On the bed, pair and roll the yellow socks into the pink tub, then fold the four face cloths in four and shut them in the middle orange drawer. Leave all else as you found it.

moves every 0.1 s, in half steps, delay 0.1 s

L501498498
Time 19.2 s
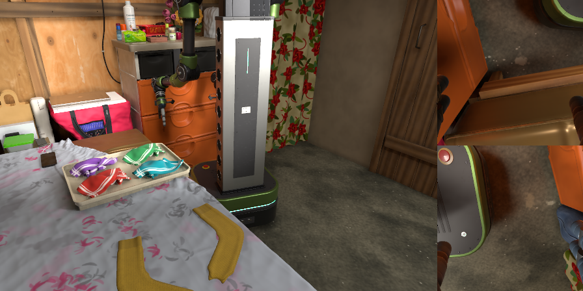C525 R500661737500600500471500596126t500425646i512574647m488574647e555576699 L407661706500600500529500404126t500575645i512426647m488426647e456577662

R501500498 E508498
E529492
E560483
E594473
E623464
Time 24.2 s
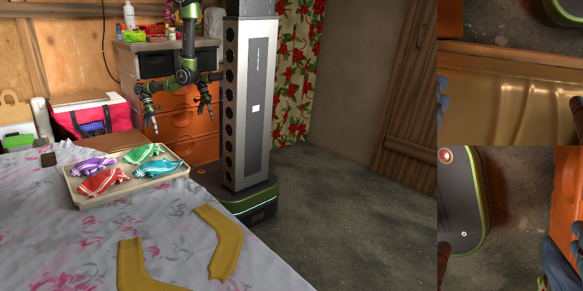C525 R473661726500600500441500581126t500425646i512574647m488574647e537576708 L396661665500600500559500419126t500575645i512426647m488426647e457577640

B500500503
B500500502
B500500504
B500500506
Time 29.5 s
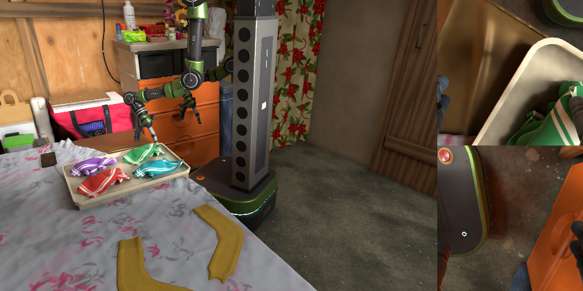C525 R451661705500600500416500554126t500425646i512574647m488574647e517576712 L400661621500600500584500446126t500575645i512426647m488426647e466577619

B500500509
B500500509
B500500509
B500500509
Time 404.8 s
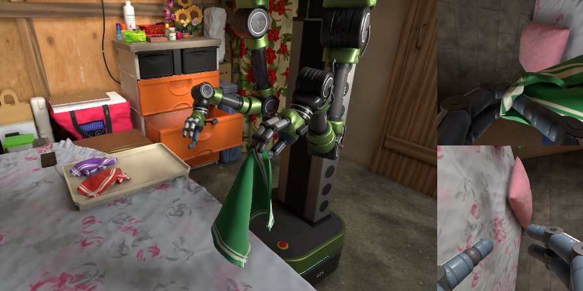C525 R469612511478531408492405470036t500473645i512526647m488526647e552603598 L520572407428521434515598514000t500508643i512495646m488496647e589607490

L450504539499518502500
L445504542499522502500
L442506547499522502500
L439506548499524502500
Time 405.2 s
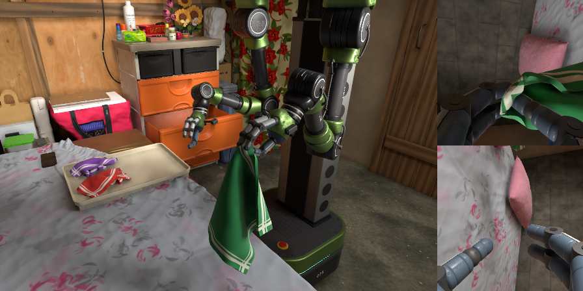C525 R469613512478531408492405470036t500473645i512526647m488526647e552603598 L511573413421520442516598512000t500508643i512495646m488496647e589607490

L439504548499524502500
L439504548499524502500
L439504548500524500500
L439506548500522500500
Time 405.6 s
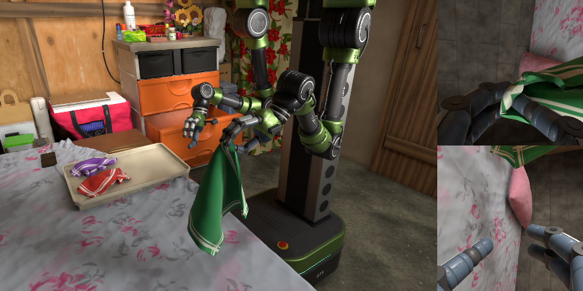C525 R469613512478531408492405470036t500473645i512526647m488526647e552603598 L501574420414519453517598510000t500508643i512495646m488496647e588607489

L439504548499522502500
L440506546499522502500
L440504546499524502500
L440506546500524500500
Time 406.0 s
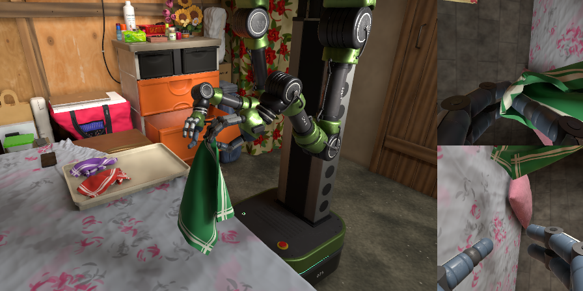C525 R469613512478531408492405470036t500473645i512526647m488526647e552603598 L490575428409519463518598507000t500508643i512495646m488496646e585606488

L439504548499524502500
L439504548501524503500
L439504548499524502500
L440506546500524500500
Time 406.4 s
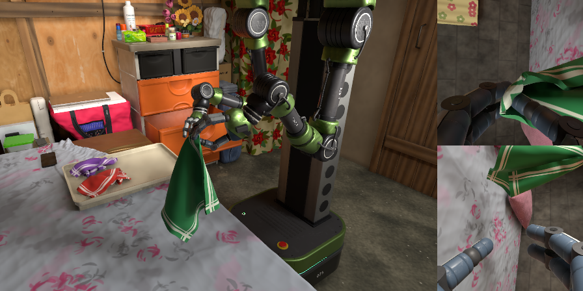C525 R469613512478531408492405470036t500473645i512526647m488526647e552603598 L480576436405518476518598505000t500508643i512495646m488496646e581606486

L441504545499522502500
L444504544499520502500
L451504537499518502500
L461502529500514500500
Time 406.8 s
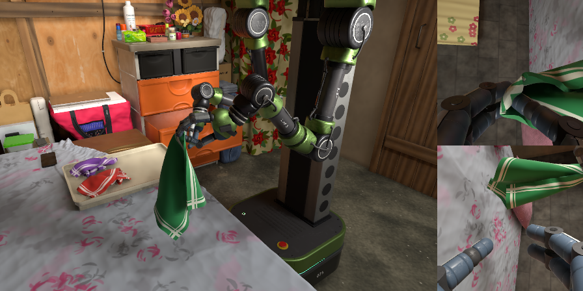C525 R469613512478531408492405470036t500473645i512526647m488526647e552603598 L470577443402518487518598502000t500508643i512495646m488496646e577605485

L477502520500510500500
hold
hold
hold
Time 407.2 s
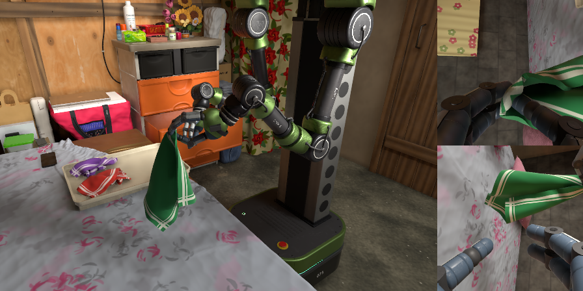C525 R469613512478531407492405470036t500473645i512526647m488526647e552603598 L466578446402518492518598501000t500508643i512495646m488496646e575605484

hold
hold
hold
L501498498
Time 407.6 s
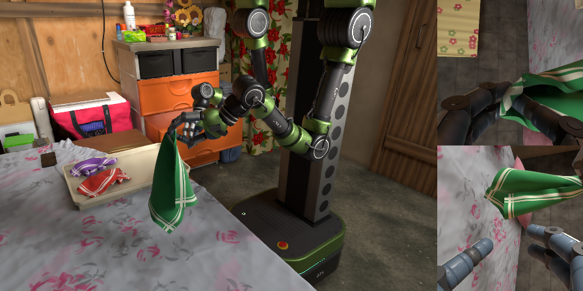C525 R469613512478531407492405470036t500473645i512526647m488526647e552603598 L466578446402518492518598501000t500508643i512495646m488496646e575605484

hold
L503498499
hold
hold
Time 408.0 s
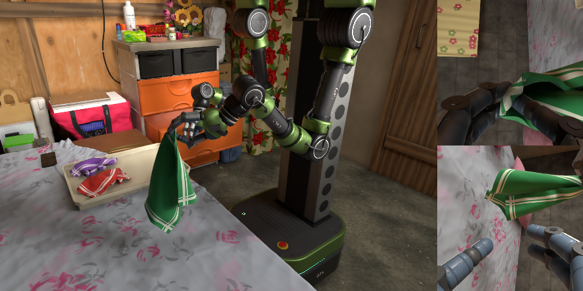C525 R469613512478531407492405470036t500473645i512526647m488526647e552603598 L466578446402518492518598501000t500508643i512495646m488496646e575605484

hold
hold
hold
hold
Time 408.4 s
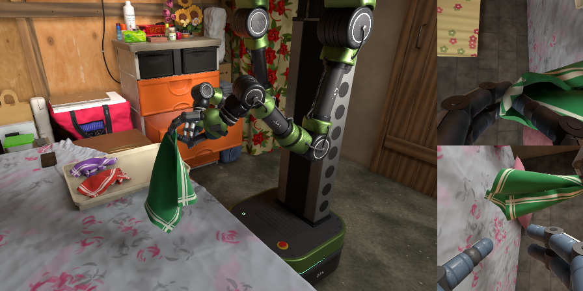C525 R469613512478531407492405470036t500473645i512526647m488526647e552603598 L466578446402518492518598501000t500508643i512495646m488496646e575605484

hold
hold
hold
hold
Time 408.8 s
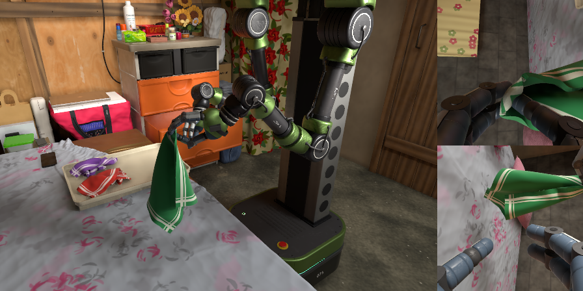C525 R469613512478531407492405470036t500473645i512526647m488526647e552603598 L466578446402518492518598501000t500508643i512495646m488496646e575605484

hold
hold
hold
hold
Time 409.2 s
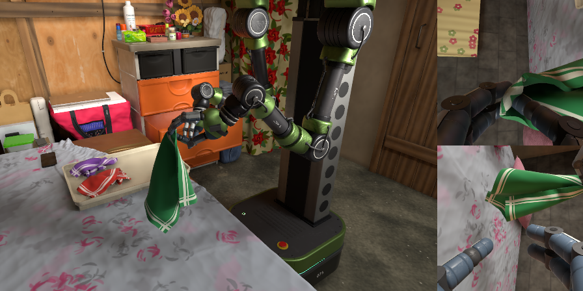C525 R469613512478531407492405470036t500473645i512526647m488526647e552603598 L466578446402518492518598501000t500508643i512495646m488496646e575605484

hold
hold
hold
hold
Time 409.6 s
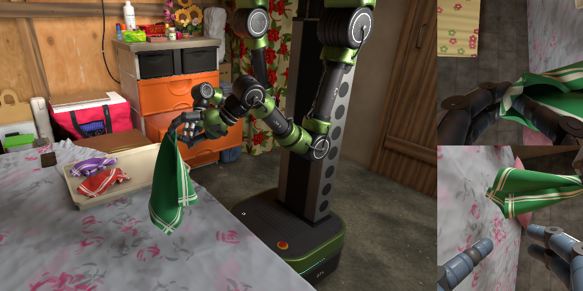C525 R469613512478531407492405470036t500473645i512526647m488526647e552603598 L466578446402518492518598501000t500508643i512495646m488496646e575605484

hold
hold
hold
hold
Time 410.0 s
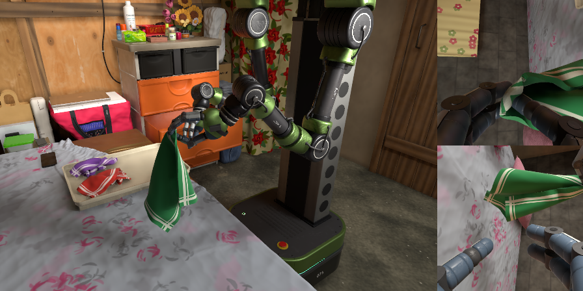C525 R469613512478531407492405470036t500473645i512526647m488526647e552603598 L466578446402518492518598501000t500508643i512495646m488496646e575605484

hold
hold
hold
hold
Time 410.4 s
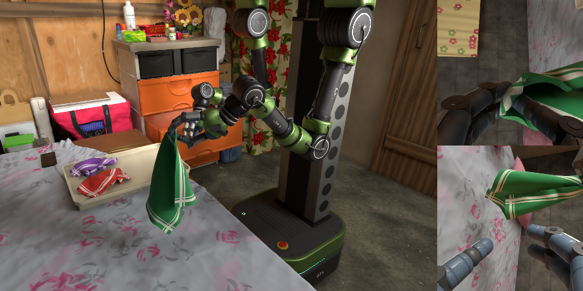C525 R469613512478531407492405470036t500473645i512526647m488526647e552603598 L466578446402518492518598501000t500508643i512495646m488496646e575605484

hold
hold
hold
hold
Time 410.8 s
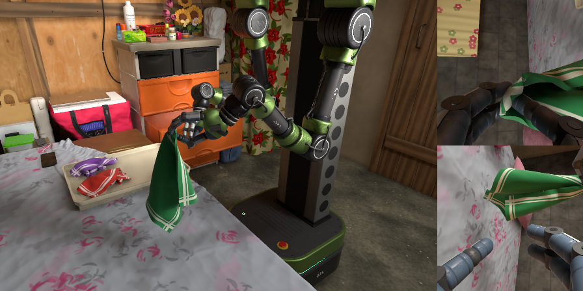C525 R469613512478531407492405470036t500473645i512526647m488526647e552603598 L466578446402518492518598501000t500508643i512495646m488496646e575605484

hold
hold
hold
hold
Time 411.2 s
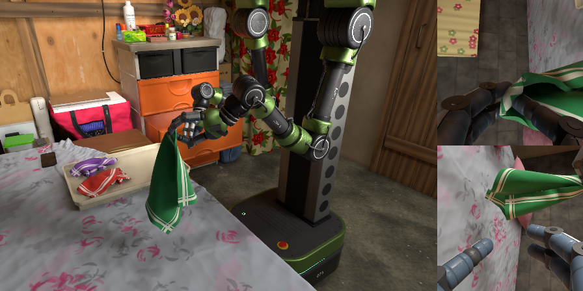C525 R469613512478531407492405470036t500473645i512526647m488526647e552603598 L466578446402518492518598501000t500508643i512495646m488496646e575605484

hold
hold
hold
hold
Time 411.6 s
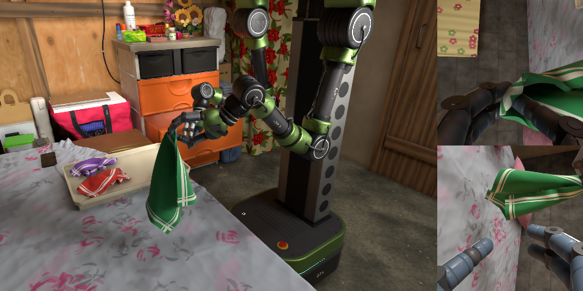C525 R469613512478531407492405470036t500473645i512526647m488526647e552603598 L466578446402518492518598501000t500508643i512495646m488496646e575605484

hold
hold
hold
hold
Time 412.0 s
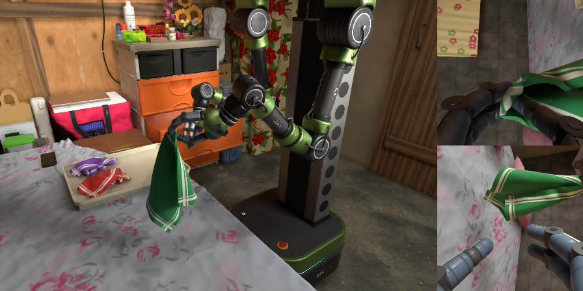C525 R469613512478531407492405470036t500473645i512526647m488526647e552603598 L466578446402518492518598501000t500508643i512495646m488496646e575605484

hold
hold
hold
hold
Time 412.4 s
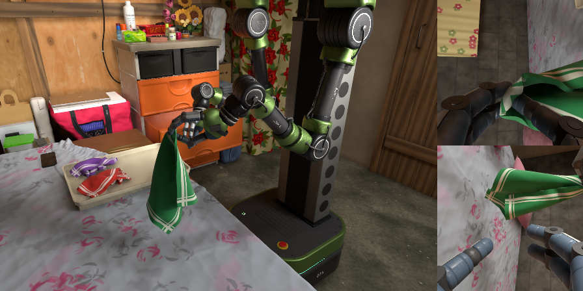C525 R469613512478531407492405470036t500473645i512526647m488526647e552603598 L466578446402518492518598501000t500508643i512495646m488496646e575605484

hold
hold
hold
hold
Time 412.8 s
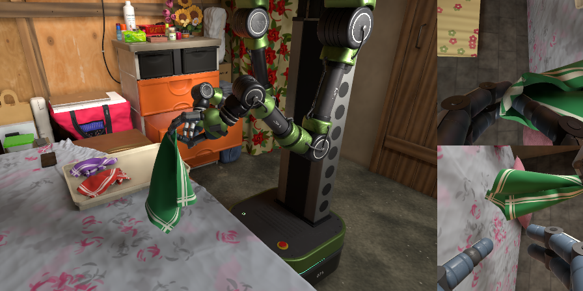C525 R469613512478531407492405470036t500473645i512526647m488526647e552603598 L466578446402518492518598501000t500508643i512495646m488496646e575605484

hold
hold
hold
hold
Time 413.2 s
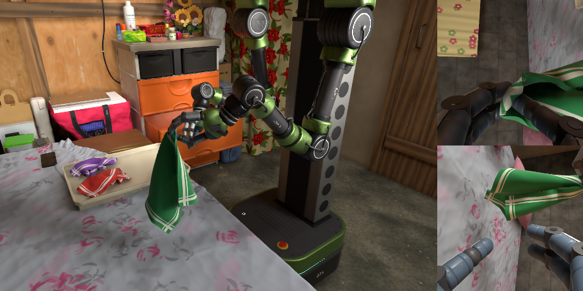C525 R469613512478531407492405470036t500473645i512526647m488526647e552603598 L466578446402518492518598501000t500508643i512495646m488496646e575605484

hold
hold
hold
hold
hold
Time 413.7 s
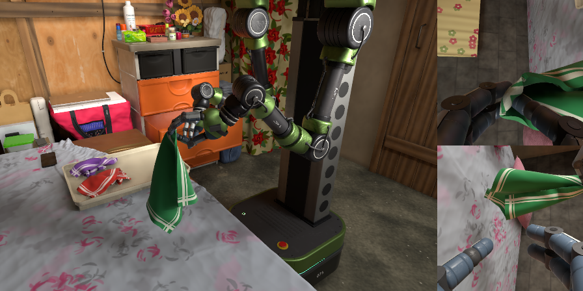C525 R469613512478531407492405470036t500473645i512526647m488526647e552603598 L466578446402518492518598501000t500508643i512495646m488496646e575605484

hold
hold
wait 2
R500504493496502502500t500497500i500503499m500503500
R500508483491504506500t500490500i500510499m500510500
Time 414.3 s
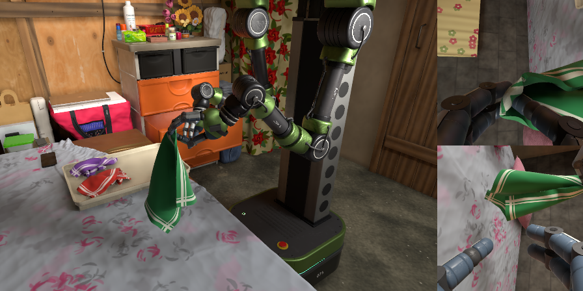C525 R469612512478531407492405470036t500473645i512526647m488526647e552603598 L466578446402518492518598501000t500508643i512495646m488496646e575605484

R501516469484508509500i500510500
R501520460479510513500
R499526451474512514500
R497528447473512515500i500501500
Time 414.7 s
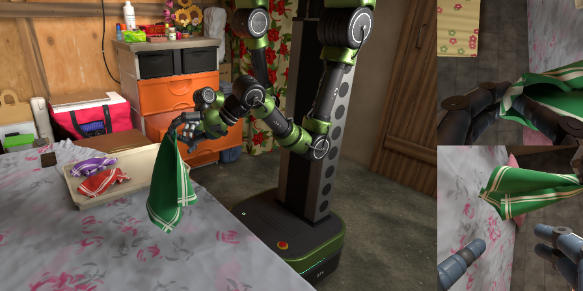C525 R469615506473522406496402478054t500463645i512535647m488535647e554602602 L466578446402518492518598501000t500508643i512495646m488496646e575605484

R498530446470512516500
R499530444470512516500
R499530444467512517500
R497530443467512517500
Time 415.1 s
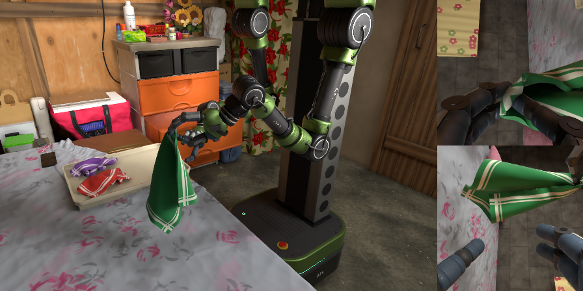C525 R468620497466504406503400495055t500463645i512536647m488536646e552602606 L466578446402518492518598501000t500508643i512495646m488496646e575605484

R497530443468512515500
R497530443468512515500
R497530443467510514500
R497530443467510514500
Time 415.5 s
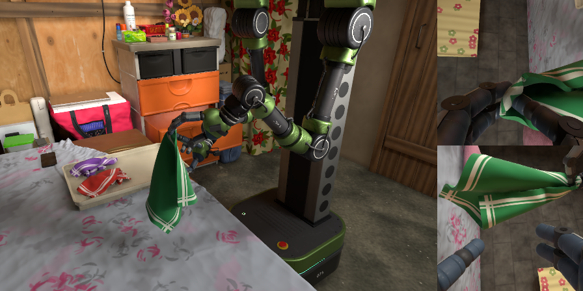C525 R467624488460484410512401512055t500463645i512536647m488536646e546603605 L466578446402518492518598501000t500508643i512495646m488496646e575605484

R497530443467510514500
R497530443468510515500
R497530443469510513500
R497530443468512512500
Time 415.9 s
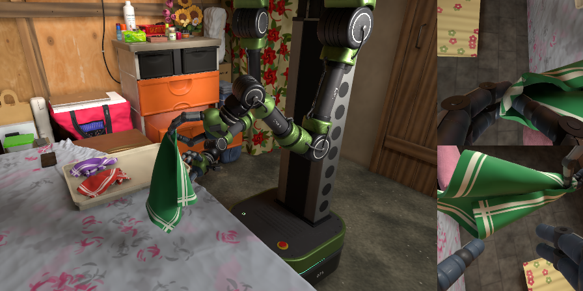C525 R467629478457465417520407529055t500463645i512536647m488536646e538606598 L466578446402518492518598501000t500508643i512495646m488496646e575605484

R498528446471512512500
R499526448472512513500
R499522456476510510500
R498516463483508508500
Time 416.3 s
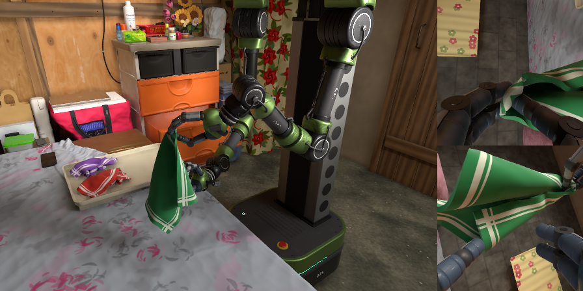C525 R466633470455448427529414543055t500463645i512536647m488536646e530607585 L466578446402518492518598501000t500508643i512495646m488496646e575605484

R500510478489504505500
R501504488
L502498501
hold
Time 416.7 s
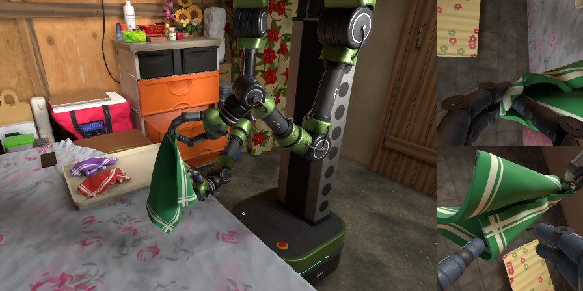C525 R466635466455443432532418548055t500463645i512536647m488536646e527607579 L466578446402518492518598501000t500508643i512495646m488496646e575605484

hold
R498498496
R494498491
R488498485
R484496477
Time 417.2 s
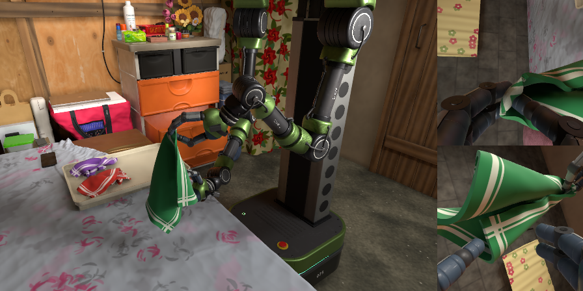C525 R466635465455443432532418547055t500463645i512536647m488536646e527606578 L466578446402518492518598501000t500508643i512495646m488496646e575605484

R482496473498500499500
R480498469
R478496468
R478496468
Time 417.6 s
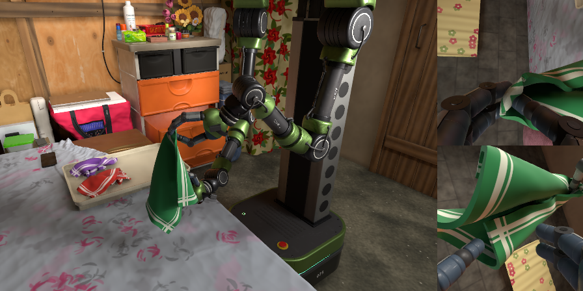C525 R462635460454443432532418548055t500463645i512536647m488536646e524606572 L466578446402518492518598501000t500508643i512495646m488496646e575605484

R480496469
R480496472
R484498477
R486496481
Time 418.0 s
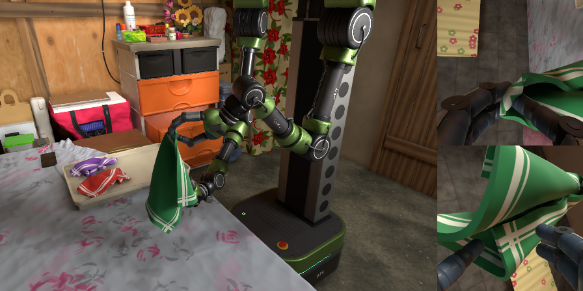C525 R459634455454442432532418548055t500463645i512536647m488536646e521604566 L466578446402518492518598501000t500508643i512495646m488496646e575605484

R492490490
R496484495
R500484500
hold
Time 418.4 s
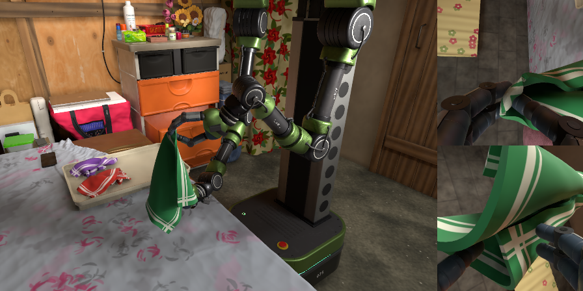C525 R458633453454443432532418548055t500463645i512536647m488536646e521604566 L466578446402518492518598501000t500508643i512495646m488496646e575605484

hold
hold
Rt500504500i500496500m500496500
R501496503t500505500i500495500m500495500
R501494503i500495500
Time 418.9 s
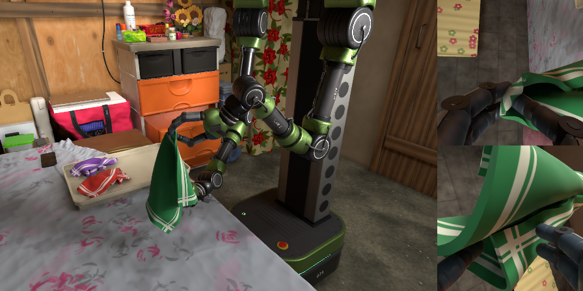C525 R458632453454443432532418548053t500464645i512535647m488534647e521604566 L466578446402518492518598501000t500508643i512495646m488496646e575605484

R501494503t500505500i500495500m500495500
R501494503t500505500i500495500m500495500
R501494503t500505500i500495500m500495500
R501494503t500505500i500494500m500495500
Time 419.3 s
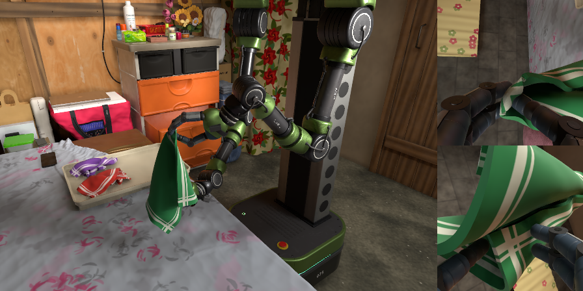C525 R458631454454443432532418548041t500470645i512529647m488529647e521604567 L466578446402518492518598501000t500508643i512495646m488496646e575605484

R501494503t500505500i500494500m500495500
R502494501t500505500i500494500m500495500
R502494501t500505500i500494500m500495500
Rt500505500i500494500m500495500
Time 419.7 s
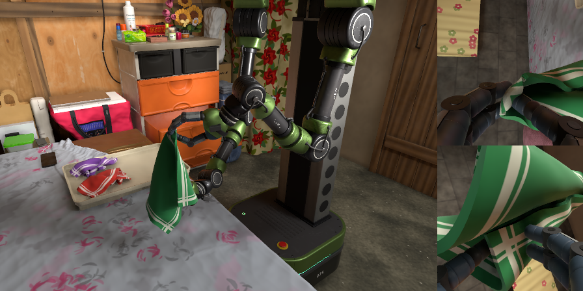C525 R458631454454443432532418548029t500476645i512522647m488523647e521605567 L466578446402518492518598501000t500508643i512495646m488496646e575605484

Rt500505500i500494500m500495500
Rt500505500i500494500m500495500
Rt500505500i500494500m500495500
Rt500505500i500494500m500495500
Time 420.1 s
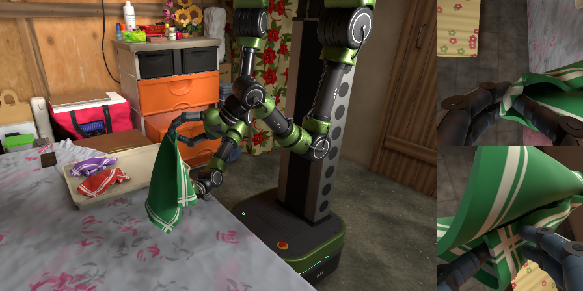C525 R458630454454443432532418548018t500482645i512516647m488518647e521605568 L466578446402518492518598501000t500508643i512495646m488496646e575605484

R501498503t500505500i500494500m500495500
Rt500505500i500494500m500495500
Rt500505500i500494500m500495500
R502498501t500505500i500494500m500495500
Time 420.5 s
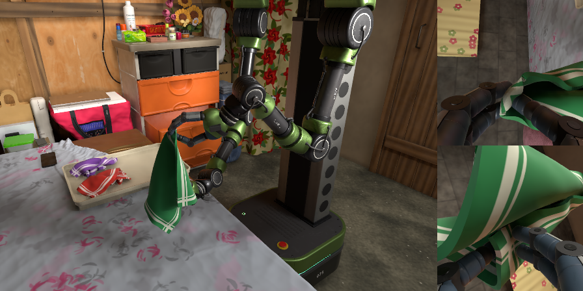C525 R458630454454443432532418548006t500488645i512509647m488512647e521605568 L466578446402518492518598501000t500508643i512495646m488496646e575605484

Rt500505500i500494499m500495500
Rt500505500i500494499m500495500
Rt500506500i500494499m500494500
Rt500502499m500494499
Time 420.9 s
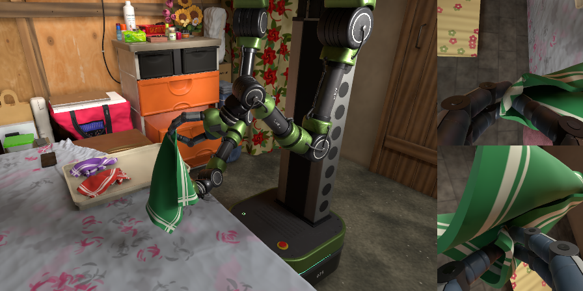C525 R458630454454443432532418548000t500491646i512506648m488508647e521605568 L466578446402518492518598501000t500508643i512495646m488496646e575605484

Ri500496498m500493499
Rt500509496i500492496m500493497
Rt500520490i500484492m500486493
Rt500529483i500477487m500480488
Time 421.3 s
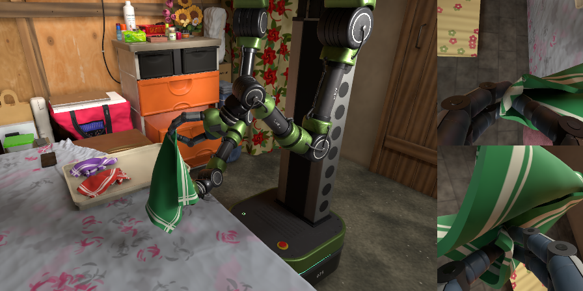C525 R458630454454443432532418548000t500490646i512505648m488505648e521605568 L466578446402518492518598501000t500508643i512495646m488496646e575605484

Rt500531481i500475486m500478487
hold
Rt500529482
hold
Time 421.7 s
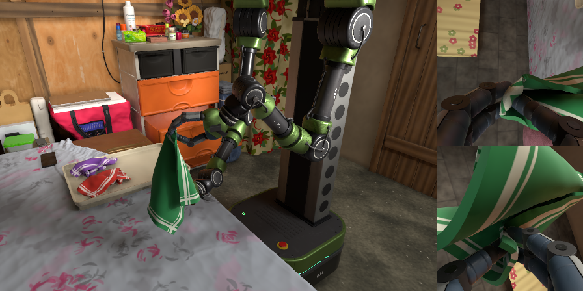C525 R458630454454443432532418548000t500493645i512504647m488504646e521605568 L466578446402518492518598501000t500508643i512495646m488496646e575605484

hold
hold
hold
hold
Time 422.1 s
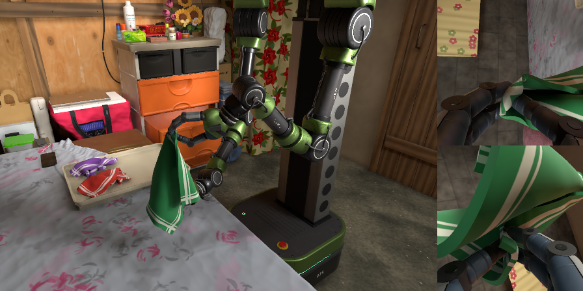C525 R458630454454443432532418548000t500493645i512504647m488504646e521605568 L466578446402518492518598501000t500508643i512495646m488496646e575605484

hold
hold
hold
hold
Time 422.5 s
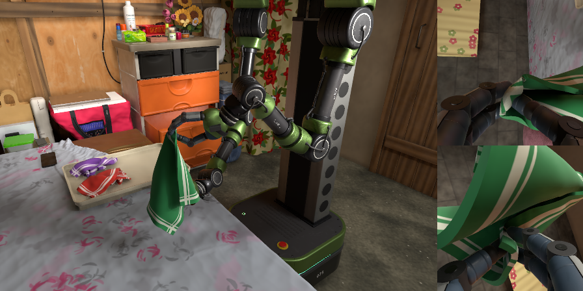C525 R458630454454443432532418548000t500493645i512504647m488504646e521605568 L466578446402518492518598501000t500508643i512495646m488496646e575605484

hold
hold
hold
hold
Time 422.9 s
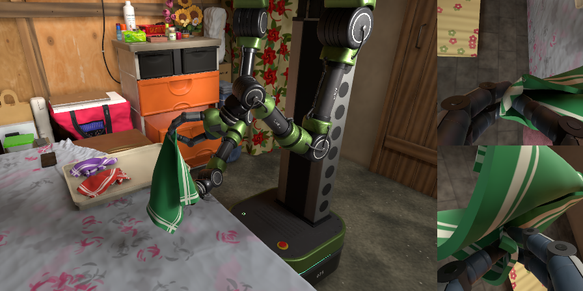C525 R458630454454443432532418548000t500493645i512504647m488504646e521605568 L466578446402518492518598501000t500508643i512495646m488496646e575605484

hold
hold
hold
hold
